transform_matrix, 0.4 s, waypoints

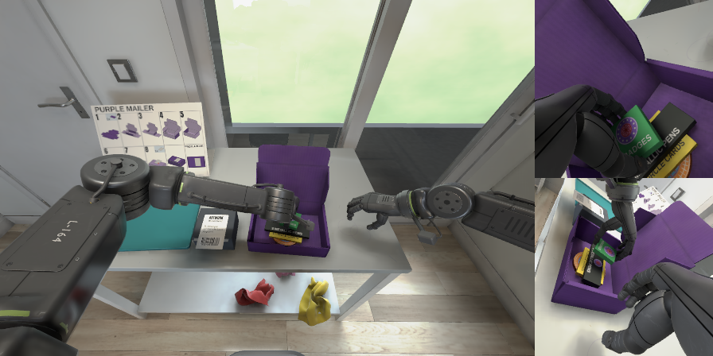R 438 -255 943, 8 12 -99, 54 83 14, 40, tips 13 13 104, 18 66 105, 3 65 105, -11 66 102, -23 67 92. L 482 -71 892, -1 0 -100, -92 38 1, 50, tips 13 -9 104, 18 -71 105, 3 -71 105, -11 -71 102, -23 -68 92. Base. Head 0 45. Camera 135 -2 1416, 71 0 -71, 0 -100 0
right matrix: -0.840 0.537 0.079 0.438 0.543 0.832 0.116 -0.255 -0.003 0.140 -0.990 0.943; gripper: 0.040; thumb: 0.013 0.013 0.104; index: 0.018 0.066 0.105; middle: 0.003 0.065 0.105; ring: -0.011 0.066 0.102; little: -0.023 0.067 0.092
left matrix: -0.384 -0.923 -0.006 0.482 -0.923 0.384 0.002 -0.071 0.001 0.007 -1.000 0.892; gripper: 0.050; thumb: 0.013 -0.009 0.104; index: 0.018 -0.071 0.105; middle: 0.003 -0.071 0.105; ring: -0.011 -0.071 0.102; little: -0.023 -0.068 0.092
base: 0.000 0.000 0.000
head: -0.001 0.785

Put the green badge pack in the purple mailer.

right matrix: -0.841 0.536 0.076 0.438 0.541 0.833 0.114 -0.255 -0.002 0.137 -0.991 0.943; middle: 0.003 0.064 0.105
left matrix: -0.384 -0.923 -0.005 0.485 -0.923 0.384 0.001 -0.071 0.001 0.005 -1.000 0.849; gripper: 0.035; thumb: 0.012 -0.031 0.101; index: 0.018 -0.059 0.105; middle: 0.003 -0.063 0.104; ring: -0.010 -0.068 0.102
base: 0.000 0.001 0.000
head: -0.001 0.784
